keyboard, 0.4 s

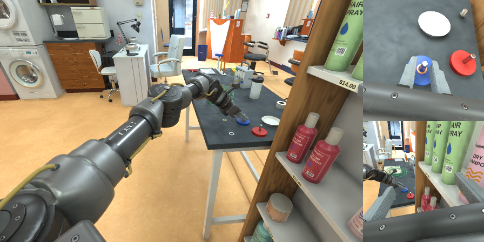R 325 78 223, 23 7 97, 94 -28 -20, 110. L 289 406 696, 78 62 7, 9 0 -100, 25. Camera 438, 0 53 85, 100 0 0

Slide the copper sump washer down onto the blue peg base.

L> a20 r57 s2 z35
